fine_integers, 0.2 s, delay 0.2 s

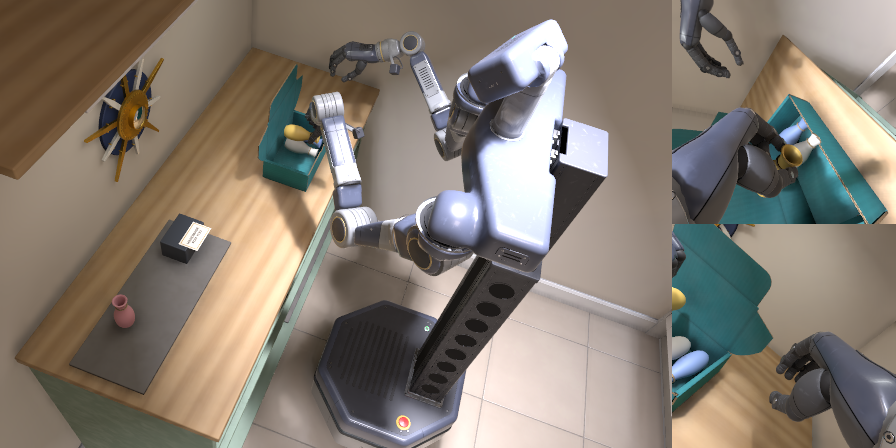R 473 -473 177, 41 9 -91, 89 18 42, 24, tips 15 27 124, 21 66 125, 4 66 126, -12 67 122, -28 69 109. L 467 -239 126, 31 5 -95, 1 100 6, 7, tips 15 -29 124, 17 -57 125, 7 -45 62, -10 -43 56, -22 -42 51. Base. Camera 192 903 1234, 8 -62 -78, -94 -31 14
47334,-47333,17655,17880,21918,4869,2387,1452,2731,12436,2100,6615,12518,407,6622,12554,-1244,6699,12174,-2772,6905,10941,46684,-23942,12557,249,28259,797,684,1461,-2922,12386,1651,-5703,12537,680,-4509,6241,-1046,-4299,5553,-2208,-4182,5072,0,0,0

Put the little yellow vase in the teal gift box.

47338,-47364,17641,17879,21917,4862,2394,1461,2698,12442,2098,6634,12523,409,6633,12571,-1247,6692,12177,-2762,6930,10912,47421,-23783,9015,153,28252,731,0,1880,-5639,11379,2103,-3023,11238,673,-4457,6307,-1021,-4283,5561,-2167,-4178,5074,3,0,1
